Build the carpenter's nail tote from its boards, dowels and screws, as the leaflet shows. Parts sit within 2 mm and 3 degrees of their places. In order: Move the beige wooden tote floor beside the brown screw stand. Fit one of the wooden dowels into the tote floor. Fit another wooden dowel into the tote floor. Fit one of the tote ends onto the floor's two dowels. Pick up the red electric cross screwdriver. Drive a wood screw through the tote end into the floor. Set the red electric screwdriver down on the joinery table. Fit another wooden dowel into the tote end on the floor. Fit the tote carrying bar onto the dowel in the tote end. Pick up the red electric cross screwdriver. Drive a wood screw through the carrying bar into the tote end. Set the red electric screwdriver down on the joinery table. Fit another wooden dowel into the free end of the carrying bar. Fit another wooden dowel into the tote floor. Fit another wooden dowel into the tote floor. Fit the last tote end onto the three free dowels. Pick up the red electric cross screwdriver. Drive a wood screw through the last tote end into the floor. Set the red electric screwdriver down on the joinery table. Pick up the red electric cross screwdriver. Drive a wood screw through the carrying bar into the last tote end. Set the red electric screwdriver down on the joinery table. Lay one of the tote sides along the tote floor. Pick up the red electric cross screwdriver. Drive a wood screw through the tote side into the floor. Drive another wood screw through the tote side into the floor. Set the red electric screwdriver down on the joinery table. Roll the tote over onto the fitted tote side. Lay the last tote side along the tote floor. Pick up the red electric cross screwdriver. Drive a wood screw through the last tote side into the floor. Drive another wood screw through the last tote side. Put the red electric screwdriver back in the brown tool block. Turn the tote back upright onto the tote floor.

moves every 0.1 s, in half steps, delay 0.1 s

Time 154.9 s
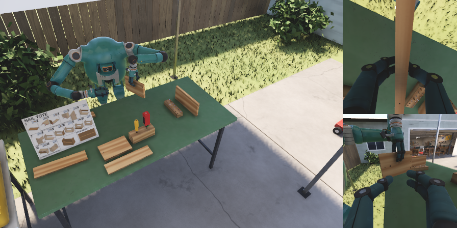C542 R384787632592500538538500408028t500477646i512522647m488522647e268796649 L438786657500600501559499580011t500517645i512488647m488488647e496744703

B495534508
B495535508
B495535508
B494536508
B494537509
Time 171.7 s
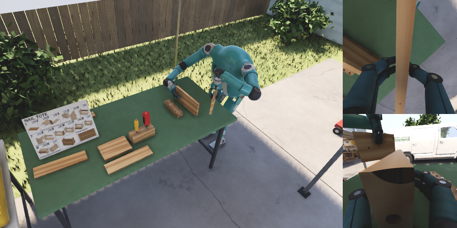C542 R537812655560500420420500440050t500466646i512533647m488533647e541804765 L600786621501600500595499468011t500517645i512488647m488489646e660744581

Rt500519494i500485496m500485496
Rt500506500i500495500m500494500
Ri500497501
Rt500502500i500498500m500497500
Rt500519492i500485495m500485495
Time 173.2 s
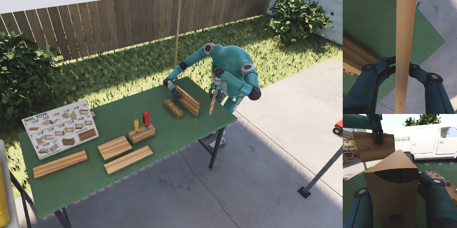C542 R537812655560500420420500440029t500477646i512522647m488522647e541804765 L600786621501600500595499468011t500517645i512488647m488489646e660744581

hold
hold
hold
L496508497500514500500m500526485
L495518493500528500500
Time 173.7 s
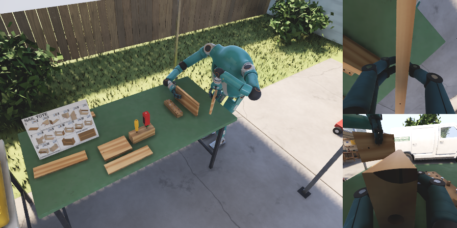C542 R537811655560500420420500440029t500477646i512522647m488522647e541804765 L600786621501600500594499467011t500517645i512488647m488489646e660744581

L493522491500532500500
L493522493500534500500
L493522493500536500500
L491522492500534500500
L491522492500534500500
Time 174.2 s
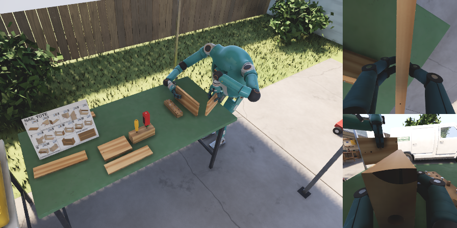C542 R537811655560500420420500440029t500477646i512522647m488522647e541804765 L598793619502600500579499439011t500517645i512489647m488489646e659748581

L493522493500534500500
L493524495500530500500
L492524499500526500500
L491530505500516500500
L490534509
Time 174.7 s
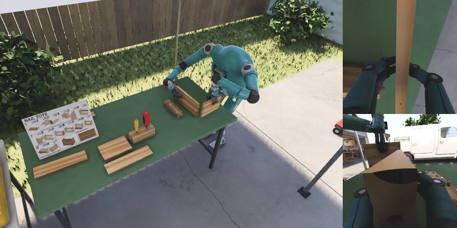C542 R537811655560500420420500440029t500477646i512522647m488522647e541804765 L596800618502600500560499420011t500517645i512489647m488489646e658753581

L492534511
L492528509
L497516506
hold
hold
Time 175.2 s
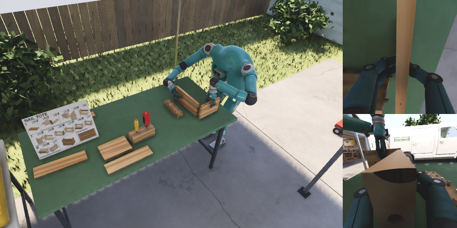C542 R537812655560500420420500440029t500477646i512522647m488522647e541804765 L594807620502600500559499419011t500517645i512489647m488489646e656756582

hold
L493502507500500498500
L485504514
L488508512
L495508505
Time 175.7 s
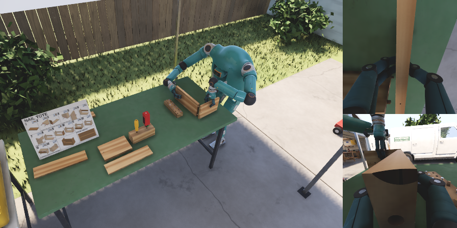C542 R537812655560500420420500440029t500477646i512522647m488522647e541804765 L592808622503600500559498419011t500517645i512489647m488489646e653758583

L500506502
hold
hold
L497502504
R502500498 L495498505502502498500
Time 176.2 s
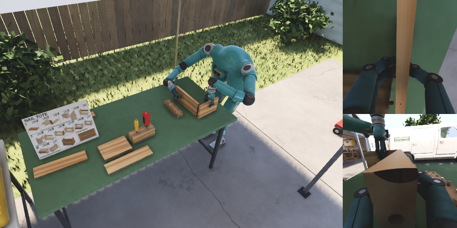C542 R538812655560500420420500440029t500477646i512522647m488522647e541804765 L591808622502600500559498419011t500517645i512489647m488489646e653758583

L495498505
L495498505500500500500
L495498507
L495498507
hold
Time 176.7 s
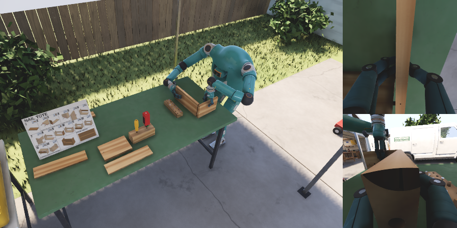C542 R538812655560500420420500440029t500477646i512522647m488522647e542804765 L590808624503600500559498419011t500517645i512489647m488489646e650758584

hold
hold
R498500502 L500500500t500485494i500513494m500513494
R497500504 Lt500501500i500501500m500501500
Lt500501500i500499500m500499500
Lt500502500i500497500m500497500
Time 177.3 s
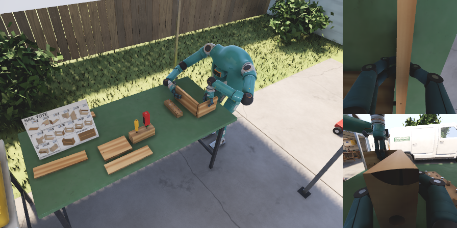C542 R537812656560500420420500440029t500477646i512522647m488522647e542804766 L590808624503600500559499419016t500520646i512487647m488488647e650758584

L500500498t500502500i500496500m500496500
Lt500507500i500489500m500489500
Lt500516500i500482500m500482500
Lt500513500i500483500m500483500
Lt500507500
L502502500
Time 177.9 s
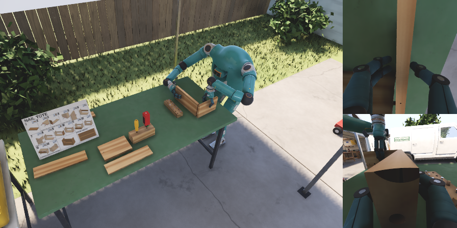C542 R537812655560500420420500440029t500477646i512522647m488522647e542804766 L590808624503600500559499419047t500534646i512470647m488470647e650758584

hold
hold
hold
L500480500
L500458500
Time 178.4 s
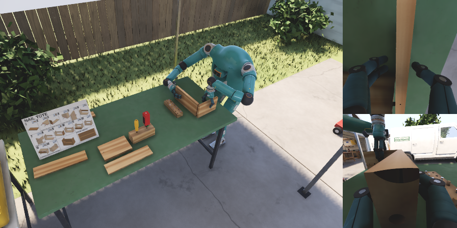C542 R537812655560500420420500440029t500477646i512522647m488522647e542804766 L590807624503600500559498419051t500534646i512466647m488467647e650758583

L498440500
L498434498500498500500e496448497
L497430493506492503500e511436494
L496432489511482508500e528450493
L494432485516476511500
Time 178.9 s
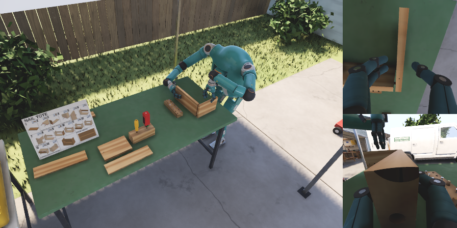C542 R537812656560500420420500440029t500477646i512522647m488522647e541804766 L590790623500600504564503423051t500534646i512466647m488467647e652746582

L493432483518472511500
L493434483518470511500
L491434482518470513500
L491436480518472513500
L493440481518472511500
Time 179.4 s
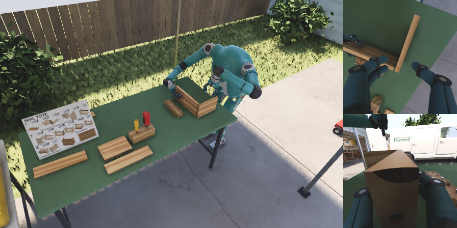C542 R537812655560500420420500440029t500477646i512522647m488522647e542804766 L587771618485597519580523445051t500534646i512466647m488467647e661739581

L493456483521474510500
L493472483521476508500
L493482483523476506500
L492486485523474506500
L493488483525474506500
